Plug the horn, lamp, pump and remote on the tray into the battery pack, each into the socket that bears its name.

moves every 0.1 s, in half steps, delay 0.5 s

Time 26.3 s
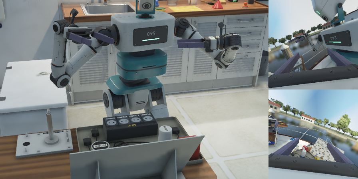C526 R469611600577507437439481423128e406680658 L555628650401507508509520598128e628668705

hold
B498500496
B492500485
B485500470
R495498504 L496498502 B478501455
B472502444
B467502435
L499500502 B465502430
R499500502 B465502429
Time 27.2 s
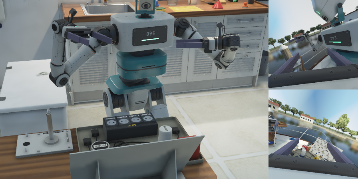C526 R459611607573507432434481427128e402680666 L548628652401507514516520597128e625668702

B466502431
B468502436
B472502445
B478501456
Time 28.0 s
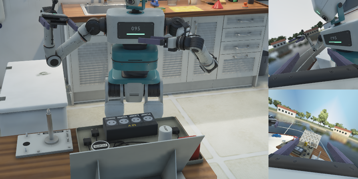C526 R411611662542507410412481457128e381680737 L510628670414507551551520584128e601668687

B515500474
R497502500 B522499460
B528498449
R497502500 L497502498 B533498440
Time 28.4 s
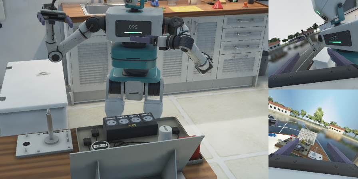C526 R407611668538507408410481462128e380679749 L507628671417507555555520581128e597668685

B536498432
B539497428
B540497426
B540497426
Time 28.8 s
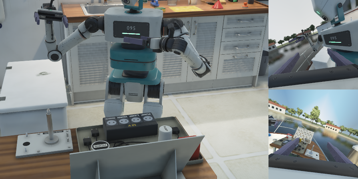C526 R394611671525507403405481474128e378680754 L494628661424507565565520573128e587668666

B538498429
B535498435
B531498443
B526499453
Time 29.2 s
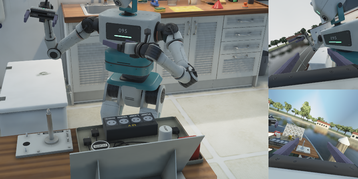C526 R377611679506507400402481493128e377680764 L472628650438507578578520559128e561668633

B519499464
R501498498 B512500477
B505500491
R501498498 L503498500 B502500504
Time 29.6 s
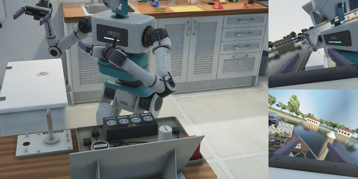C526 R360612690486507401403481512128e378680774 L448628643456507589588520542128e532668609

B501500515
R501500498 B503500526
L501502498 B505500537
R500500497 B506500546
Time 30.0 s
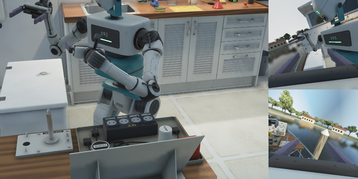C526 R354612695479507403404481520128e378680777 L438628641463507592591520536128e520668601

L501500498 B507501555
R501500498 B508501562
B509500569
B510500573
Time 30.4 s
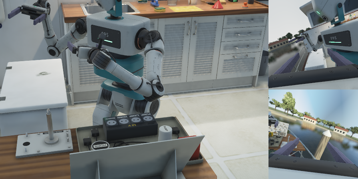C526 R356611682488507401402481511128e373679768 L445628636454507588588520544128e528668603

L500500500 B510501577
R501500498 B510501578
B510501578
B509501576
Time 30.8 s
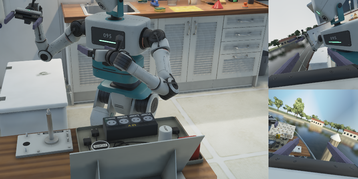C526 R363611658505507400402481494128e364679744 L458628628440507579579520558128e547668610

B509500572
B508500567
B508500561
R499500502 B507501553
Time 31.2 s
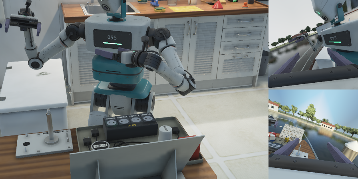C526 R380611623531507405407481468128e359679710 L480628619421507561561520577128e568668623

R499500502 B506501544
B504500534
B503500524
R496500502 L497500500 B501500512
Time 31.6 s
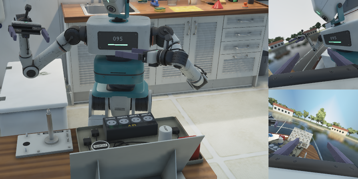C526 R399611601549507413415481451128e361679681 L497628617410507544544520588128e583668639

L497500500
hold
R499500502
hold
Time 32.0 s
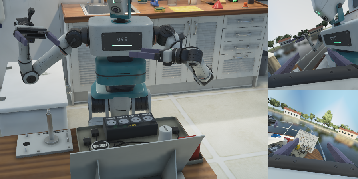C526 R408611592557507418420481443128e364679666 L505628617407507536536520591128e590668649

hold
hold
R509512495502498504500 L502502497501496498500
R523528487504496508493 L503506492504490498493
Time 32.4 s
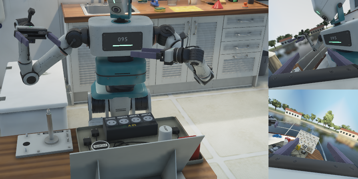C526 R409611592557507418420481443128e365679665 L505628617407507535536520591128e590668649

R540550478506492515500 L508510486506480495500
R555568472510490520488 L510512480508472493488
R563580468512490524500 L513514477511468493500
R564584466512488524484 L514516478511466493493
R564584466512488524500 L516516477511466493500
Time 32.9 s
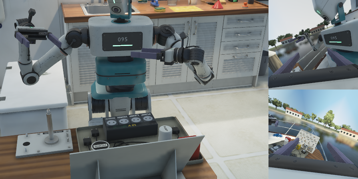C526 R411614591558510419421480441128e365680666 L506628616406507532533518593128e592669651

R564586466512488524495 L516518477511466493494
R564586466512488527500 L516518477511466493500
R564584466513488525494 L516516477511468493495
R561582466512488524500e487448452 L517516478512468491500
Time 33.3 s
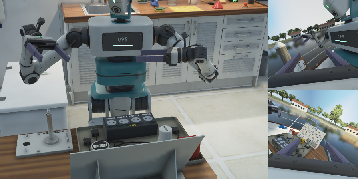C526 R426633583562528426432472432111e363678667 L509632611401512507508509599110e600669660

R558580467510488523495e508470438 L517518478512468491494
R558580464512488524500e526492424 L517518478511468493500
R561582464512488524494e548514415 L520518477511466493495
R563582465512488524500e565528416 L520518477509466492500
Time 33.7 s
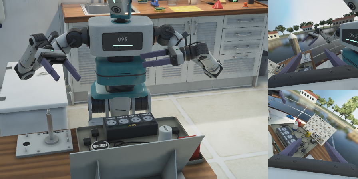C526 R440652576561547436445466424100e358668663 L512636606403518483483501599099e607666671

R563580468510488526494 L520518477509466492494
R557574468512488527500 L522518479512466491500
R550564471512488527494 L522518479512466491495
R540544478514486528500 L522518479511466493500
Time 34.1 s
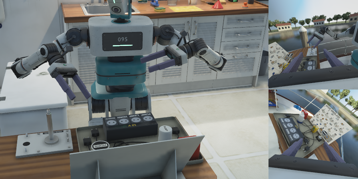C526 R451668569557561445457465417090e363666647 L516639602410525464461496592088e613660680

R529526485514486528493 L522518482511466493494
R523516490514486531500 L523518483511466493500
R520514490514484531493 L526518480512466491495
R519512489514484531500 L536520477512466491500
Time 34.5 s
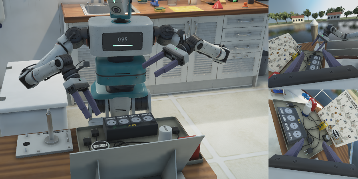C526 R465686562547578458475466409078e379670631 L521644596426535442436492577077e617651685

R519512489514486531493 L548524477511466493494
R520510490514486531500 L568530477511466493500
R520510490514484531493 L584534474511466493495
R519512489514484531500e567442469 L592536472511466493500
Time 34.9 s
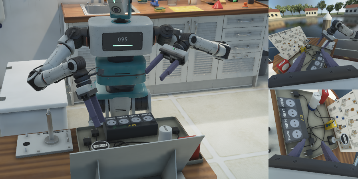C526 R470689559532591472493473404064e393664618 L526648592445544429419491557066e617649683

R518512486512486530494e571440474 L594538474512466491494
R517508488512486530500e579450483 L592538475512466491500
R516508489512486527500 L592538475512466491495
R512504491510490520500 L590536476512466491500
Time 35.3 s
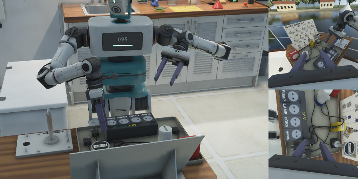C526 R475692557511598485510484402051e409655609 L542654587467552421406492534055e618648683

R508502493505494514500 L583530478509470492500
R504502495502498507500 L562524485506476495500e498498493
R501502498500500503497 L540518491505484496500
R500500500 L519508495502492497500
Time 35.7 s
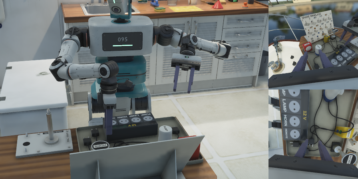C526 R478694554491599495522497403045e426644605 L562663581491561421400496508044e618648684

L506502499
hold
L500498500
hold
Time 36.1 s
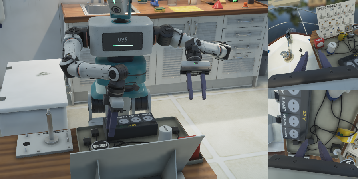C526 R479694554486599497524500403045e433641605 L574667578505565424400500493044e618648683

hold
hold
hold
R489510501499498502500
R478520503498498506500
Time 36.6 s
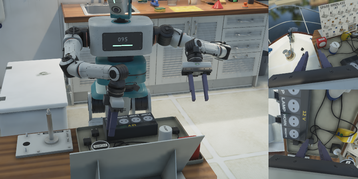C526 R479694554486599497524500403042e433641605 L575667578506565424400500492044e618649682

R466532502497498510500
R462542503497498513500e477512500
R469542504499498512500e482508501
R478542506e486512502
R493526499
R498518499
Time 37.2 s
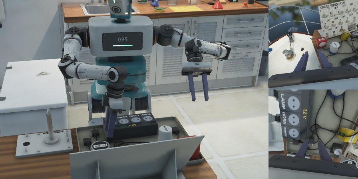C526 R476697554483598495525500403042e430644605 L574667578506564424400500492044e618648682

R500508497
R502502494
R503500490
R504500488
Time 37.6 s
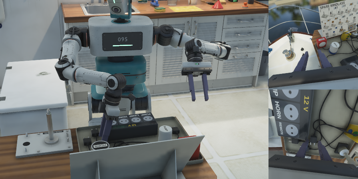C526 R470705554477597494526500403042e427646605 L574667578506565424400500492044e617649682

R504500485
R505500486
R503500492499500502500
R504504498498500506500
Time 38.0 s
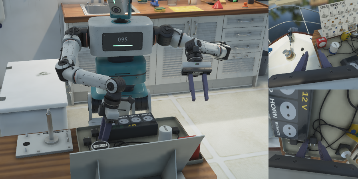C526 R470707553477597494526500403042e428646605 L574667578506564424400500492044e618649682

R506510502496500512500
R509516505495498516500
R508512503496500512500
hold
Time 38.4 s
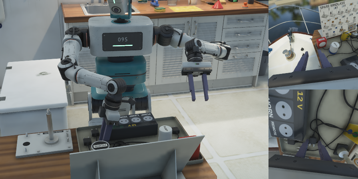C526 R471707551477597494526500403042e431645605 L575667578506564424400500492044e618649682

R497500500499500502500
R498500499500498500460
R500500500500500500460
R500500500500500500460
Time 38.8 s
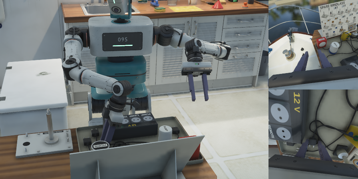C526 R473710551468595491527500404042e437645606 L575667578506565424400500492044e618649682

R500500500500500500461
hold
hold
hold
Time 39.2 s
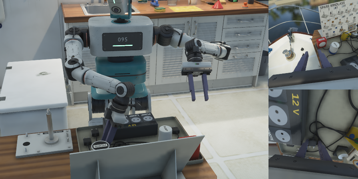C526 R473710551468594491527500404042e437645606 L574667578506564424400500492044e618649682

hold
R501492498498504496500
R503482500495508491500
R507468501492512484500
R510458503489518479500
R517458508487520475500
R520464513485522473500
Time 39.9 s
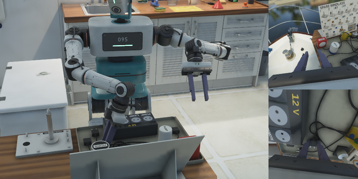C526 R473709551468594491526500403033e436645606 L575667578506564424400500492044e618649682

R523470516485522473500
R526472515485522473500
R526474515485522473500
R523472516485522473500e465524509
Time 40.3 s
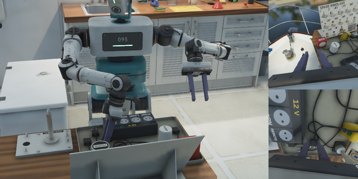C526 R474702552479597486515489402033e426644605 L575667578506564424400500492044e618649682

R523472516485522473500e470524510
R525472517485522473500
R529474518485522473500
R530478520485522473500
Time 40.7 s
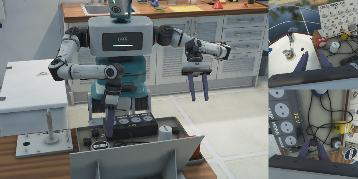C526 R480695555496597477495476403033e417647605 L575667578506564424400500492044e618649682

R535484527485522473500
R541490532485522473500
R543494536485522473500
R545494537485520473500
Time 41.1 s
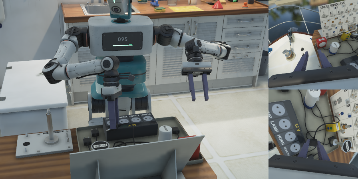C526 R486688559513592463470468410033e411651607 L575667578506564424400500492044e618648683

R545494537485520473500
R543494539485522473500
R542494537484522472500e525518504
R542494537484522472500e524498496
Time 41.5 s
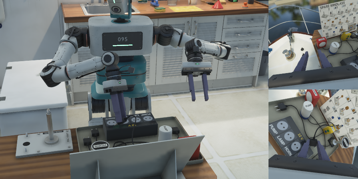C526 R494686566523583450449466421033e410657609 L575667578506565424400500492044e618648683

R542492537485522473500e533484490
R542494537487522475500e544482489
R541494539485522473500e552468485
R539494538485522473500e563432478
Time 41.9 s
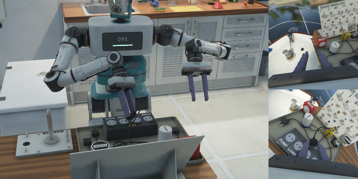C526 R504684574530571436431470434033e414663611 L575667578506565424400500492044e618648682

R534496534485522473500e573408478
R526502525488522473500e577412489
R515510514488522473500e576428500
R505514504488520476500e567450509
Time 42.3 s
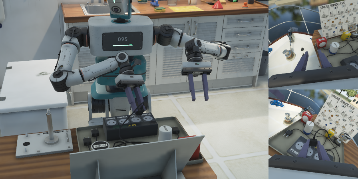C526 R513683582531556423416479450033e423659608 L575667578506565424400500492044e617649682

R500514500491514483500e544474509
R498510499494510488500e529488508
Re516496505
hold
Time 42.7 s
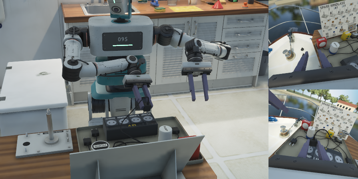C526 R519683588528543414407490465033e439641606 L575667578506565424400500492044e618649682

hold
R499500502500500500500
hold
hold
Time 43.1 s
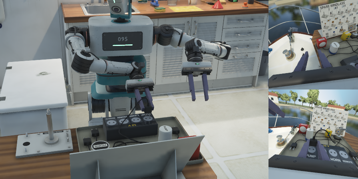C526 R519685588524533409403500475033e447637607 L575667578506565424400500492044e618648682

hold
R503506500e506496502
R503512500e510492503
R503516500e516490505
R503518500e510494503
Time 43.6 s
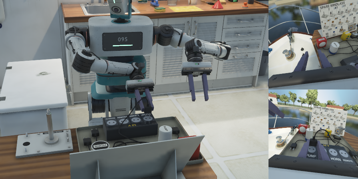C526 R519685588524533409403500475033e446637607 L575667578506564424400500492044e618648682

R501516498e510494503 Le500500500
R499516502503500500500e510490503
R500512500
hold
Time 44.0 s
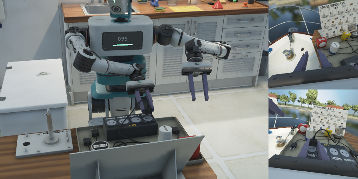C526 R520688588524533409403500475033e448636608 L574667578506565424400500492044e618649682

hold
R499504502
hold
R500512500
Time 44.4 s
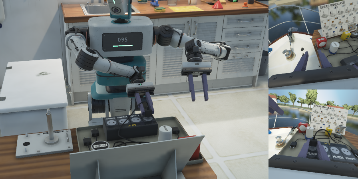C526 R520690588523533409403500475033e450634608 L575667578506565424400500492044e617649682

R498520499503500502500e506494502
R500528497505498504500e506492502
R498536496508498503500e506492502
R499540494509498505500e500500500
R499540494
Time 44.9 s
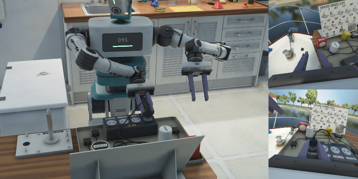C526 R520690588524533409403501475033e450635608 L575667578506564424400500492044e617649682

R499540494511498506500
hold
hold
hold
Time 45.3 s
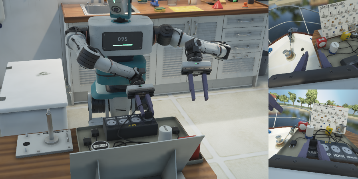C526 R520693588523533409403500475033e453632609 L574667578506564424400500492044e617648683

R500524497508498503500e503492500
R501508498504500501500e515472507
R500502500503500500500 Le502502501
R502496501500500500500
hold
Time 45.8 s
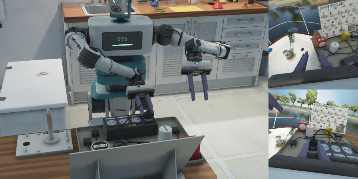C526 R520693588523532408403500475033e453633609 L574667579506564424400500492044e618648683

hold
hold
hold
R502496501498498499510
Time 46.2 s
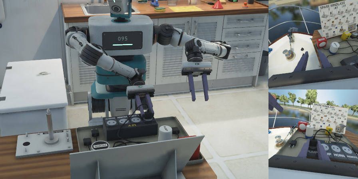C526 R520693588523533408403500476033e455630610 L575668578506565424400500492044e618649682

hold
hold
hold
hold
hold
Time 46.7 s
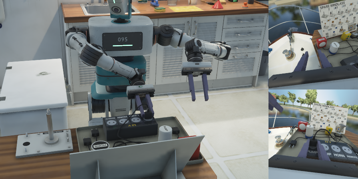C526 R520693588523533408403500476033e455629610 L574667578506565424400500492044e617648682

hold
hold
R495496509503500502500 L496506499504500501500
R494488518506498502500e496480499 L490514500512498501500
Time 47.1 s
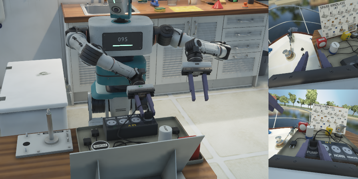C526 R520692588524532408403501475043e455629610 L575667578506564424400500492044e618648682

R484478521509496502500e488456499 L483522499520496503500
R471468518512494504500e474438498 L477532500529496505500
R451460495512494504500e439432491 L474534500534496506500
R435456470510496503500 L472536501536496505500
R424454454509496505500 L470536502536494505500
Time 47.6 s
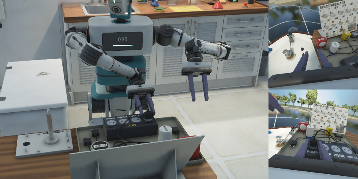C526 R519691589524534409403500475043e454627610 L574668578506566425400500492044e617649680

R422452447508496503500 L470534502536494505500
R420458446508496503500 L470534502536494505500
R417466444508496503500 L470534502536496505500e468482447
R414476441508496503500 L470532502536496505500e473466454
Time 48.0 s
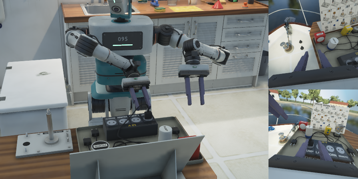C526 R509682589527542413405500470043e441613608 L568676578505583445401498488044e611651665

R414484441509496502500 L472530504536494505500e470462454
R412488440510496503500 L470532502535494507500e467466457
R411488439509496505500e382522558 L470532502535494507500e462468458
R412490440508496503500e389546556 L473528502534496506500e457472457
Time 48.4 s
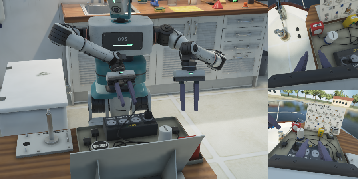C526 R494674579528547417405499467043e411603611 L562683578503594467401498484044e602650652

R410494440509496502500e406550556 L476524502530496503500e455478460
R410494440509496505500e426538554 L480518503523496503500e466486472
R411494442509496505500e448526548 L486512502513498503500e476490482
R416494442508496503500e459524539 L494506501506500502500
